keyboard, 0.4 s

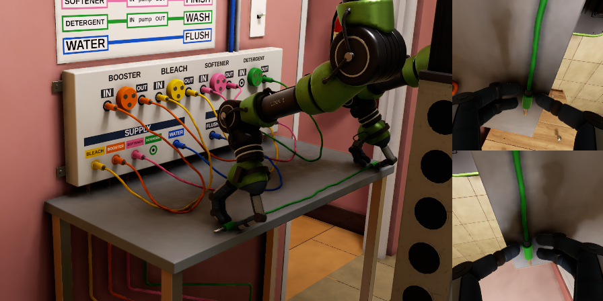R 432 527 1647, 12 94 31, -75 -12 65, 22, tips 0 -19 128, 12 20 131, -12 20 131. L 29 527 1195, -29 94 -16, 74 12 -66, 22, tips 0 20 127, 12 -20 130, -12 -20 130. Base. Camera 530, 1 29 96, 100 -4 0

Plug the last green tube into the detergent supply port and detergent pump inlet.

R> x13 thumb 0 6 0 index 0 -6 0 middle 0 -6 0 L> x11 thumb 0 -5 0 index 0 5 0 middle 0 6 0
